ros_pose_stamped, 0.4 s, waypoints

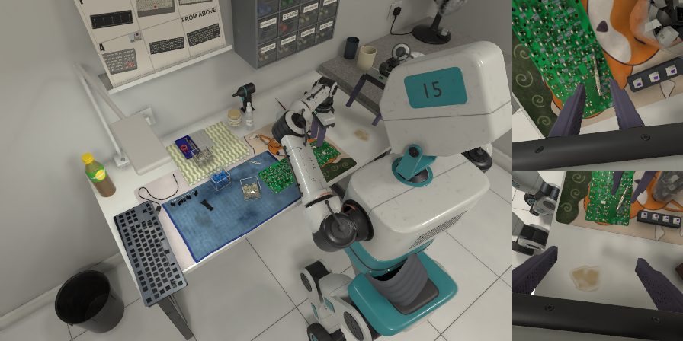R 488 -238 127, -8 50 -86, 99 16 0, 128. L 506 -44 50, -1 0 -100, 99 -12 -1, 40. Base. Camera -220 591 1021, 56 -28 -78, -46 -89 -1
right_pose: {position: {x: 0.4882, y: -0.2376, z: 0.1269}, orientation: {x: -0.625, y: -0.734, z: -0.170, w: 0.202}}
right_gripper: {position: 0.1280}
left_pose: {position: {x: 0.5059, y: -0.0440, z: 0.0502}, orientation: {x: -0.749, y: -0.662, z: 0.002, w: 0.003}}
left_gripper: {position: 0.0396}
base: {forward: 0.0000, left: 0.0000, turn_left: 0.000}

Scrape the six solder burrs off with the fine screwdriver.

left_pose: {position: {x: 0.5061, y: -0.0423, z: 0.0143}, orientation: {x: -0.746, y: -0.666, z: 0.000, w: -0.001}}
left_gripper: {position: 0.0166}
base: {forward: 0.0001, left: 0.0000, turn_left: 0.000}
